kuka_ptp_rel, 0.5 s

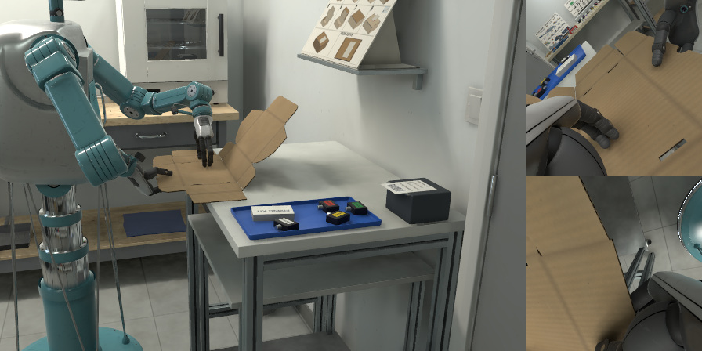R joints 35 47 -98 132 -27 -62 -104, 326 -73 918, 83 55 0, 0 0 -100, 2, tips 15 36 124, 21 53 125, 5 53 126. L joints 44 21 -46 93 65 -76 -37, 444 38 937, 1 -1 -100, -10 99 -1, 73, tips 16 -1 124, 21 -89 126, 4 -88 125. Torso joints 382. Base. Camera 226 -1705 1442, 22 93 -30, 97 -23 1

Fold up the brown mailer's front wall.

R: GRIP(41.2)
R: SET_thumb({thumb_x 0.0, thumb_y -23.0, thumb_z 0.7})
R: SET_index({index_x -0.1, index_y 23.7, index_z 0.2})
R: SET_middle({middle_x 0.0, middle_y 19.9, middle_z -0.8})
L: GRIP(57.8)
L: SET_thumb({thumb_x 0.1, thumb_y 0.9, thumb_z -0.5})
L: SET_index({index_x 0.2, index_y -1.2, index_z -0.4})
